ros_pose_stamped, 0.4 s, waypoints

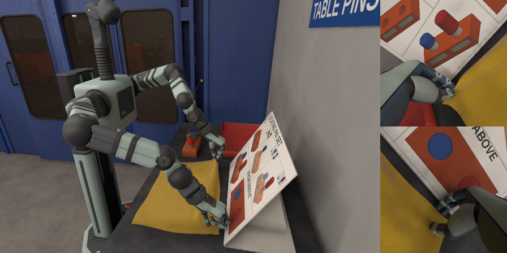R 591 -404 12, 1 1 -100, 100 1 1, 23, tips 11 21 104, 20 56 106, 5 57 105, -9 34 56. L 566 -95 65, -1 0 -100, -100 0 1, 0, tips 12 -33 105, 20 -42 105, 4 -42 106, -8 -36 47. Base. Camera 633 -906 557, -20 90 -40, 98 21 -3
right_pose: {position: {x: 0.5906, y: -0.4038, z: 0.0124}, orientation: {x: -0.702, y: -0.712, z: -0.005, w: 0.000}}
right_gripper: {position: 0.0229}
right_thumb: {thumb_x: 0.0114, thumb_y: 0.0211, thumb_z: 0.1043}
right_index: {index_x: 0.0204, index_y: 0.0564, index_z: 0.1056}
right_middle: {middle_x: 0.0053, middle_y: 0.0567, middle_z: 0.1052}
right_ring: {ring_x: -0.0085, ring_y: 0.0339, ring_z: 0.0556}
left_pose: {position: {x: 0.5664, y: -0.0952, z: 0.0648}, orientation: {x: 0.706, y: -0.708, z: -0.002, w: 0.004}}
left_gripper: {position: 0.0000}
left_thumb: {thumb_x: 0.0120, thumb_y: -0.0335, thumb_z: 0.1051}
left_index: {index_x: 0.0202, index_y: -0.0417, index_z: 0.1054}
left_middle: {middle_x: 0.0040, middle_y: -0.0423, middle_z: 0.1063}
left_ring: {ring_x: -0.0084, ring_y: -0.0359, ring_z: 0.0471}
base: {forward: 0.0000, left: 0.0000, turn_left: 0.000}

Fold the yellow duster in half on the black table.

right_pose: {position: {x: 0.5861, y: -0.4032, z: 0.0094}, orientation: {x: -0.702, y: -0.712, z: -0.004, w: 0.001}}
right_gripper: {position: 0.0082}
right_thumb: {thumb_x: 0.0123, thumb_y: 0.0268, thumb_z: 0.1044}
right_index: {index_x: 0.0199, index_y: 0.0468, index_z: 0.1056}
right_middle: {middle_x: 0.0053, middle_y: 0.0481, middle_z: 0.1052}
right_ring: {ring_x: -0.0085, ring_y: 0.0339, ring_z: 0.0552}
left_pose: {position: {x: 0.5666, y: -0.0953, z: 0.0648}, orientation: {x: 0.706, y: -0.708, z: -0.003, w: 0.004}}
left_thumb: {thumb_x: 0.0148, thumb_y: -0.0530, thumb_z: 0.0973}
left_index: {index_x: 0.0172, index_y: -0.0330, index_z: 0.1019}
left_middle: {middle_x: 0.0043, middle_y: -0.0326, middle_z: 0.1010}
left_ring: {ring_x: -0.0084, ring_y: -0.0360, ring_z: 0.0470}
base: {forward: -0.0001, left: 0.0000, turn_left: 0.000}
